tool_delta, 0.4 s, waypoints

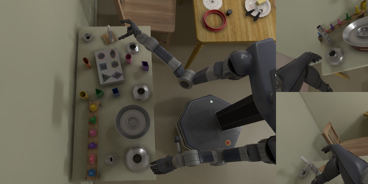R -93 1331 740, -89 44 10, 11 0 99, 96, tips 15 -11 123, 24 104 125, 6 105 125, -10 40 66, -22 39 59. L 142 1338 -40, 0 100 0, 95 0 31, 96, tips 15 12 123, 21 -106 124, 4 -106 125, -13 -107 122, -28 -104 102. Base. Camera 1499, 1 97 25, 100 -1 0

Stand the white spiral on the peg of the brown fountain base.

R506499533501500500464t500521501i500476501m500479500r500500500l500500500 L500500500500500500500
